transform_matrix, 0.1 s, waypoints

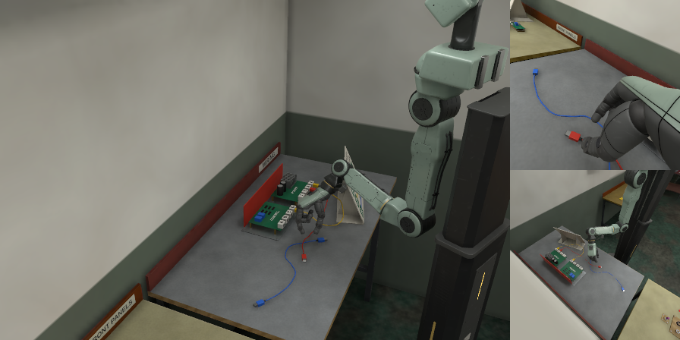R 421 142 113, -25 23 -94, 67 74 0, 17, tips 20 31 149, 20 82 150, 8 52 90, -13 48 79. Base. Camera -627 1315 1221, 67 -57 -48, -66 -75 -1
matrix: -0.693 0.675 -0.252 0.421 0.634 0.738 0.232 0.142 0.342 0.001 -0.940 0.113; gripper: 0.017; thumb: 0.020 0.031 0.149; index: 0.020 0.082 0.150; middle: 0.008 0.052 0.090; ring: -0.013 0.048 0.079
base: 0.000 0.000 0.000

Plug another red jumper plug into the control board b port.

matrix: -0.690 0.678 -0.252 0.421 0.636 0.735 0.235 0.141 0.345 0.002 -0.939 0.095; thumb: 0.020 0.030 0.148; index: 0.020 0.081 0.149; middle: 0.008 0.053 0.089
base: -0.001 0.000 0.000
